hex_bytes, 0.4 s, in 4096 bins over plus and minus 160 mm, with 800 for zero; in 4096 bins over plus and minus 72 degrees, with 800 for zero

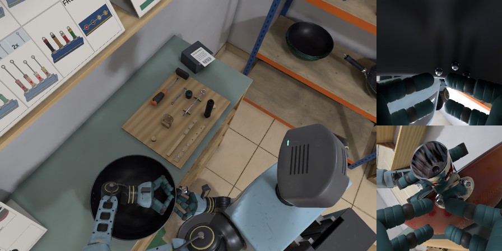R 27 1024 212, -95 -32 -1, -20 57 80, 11, tips 19 -14 109, 19 14 109, -19 14 109, -19 -15 109. L 35 988 229, 98 19 5, -8 15 99, 11, tips 18 14 109, 19 -13 109, -19 -14 109, -19 14 109. Base. Camera 1090, 8 88 46, 100 -9 0

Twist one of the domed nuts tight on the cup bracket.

80E83B8017E8801655E68800800800800800800800800800800800800800800800800800800E65800800800800800800800800800800800800800800800
